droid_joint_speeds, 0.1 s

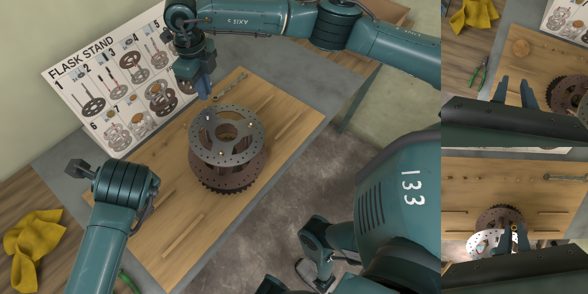R joints 86 4 -77 49 -97 105 31, 554 -43 204, -17 -4 -99, 25 -97 0, 12. L joints 81 64 -80 121 -111 84 61, 459 269 204, 36 4 -93, 8 -100 -1, 26. Torso joints 423. Base. Camera 186 280 724, 38 -37 -85, -74 -67 -3

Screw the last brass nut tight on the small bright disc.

[0.06, -0.02, -0.02, 0.29, 0.05, 0.12, -0.35, 1.00, 0.00, 0.00, 0.00, 0.00, 0.00, 0.00, 0.00, 0.76, 0.000, 0.000, 0.000, 0.00]
